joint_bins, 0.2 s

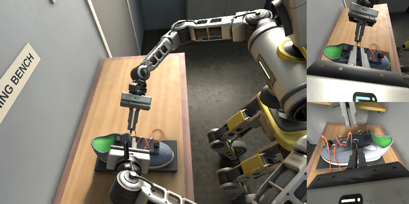R joints 75 30 -83 83 -62 32 -67, 553 41 136, 24 87 -43, 94 -11 32, 5. L joints 61 38 -42 77 -73 78 -78, 546 122 180, 9 -83 -54, -94 11 -33, 9. Torso joints 372. Base. Camera 412 414 740, 7 -62 -78, -99 5 -13

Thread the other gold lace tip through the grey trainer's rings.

130 126 127 128 127 127 131 1 126 125 126 127 126 124 127 22 128 128 128 128
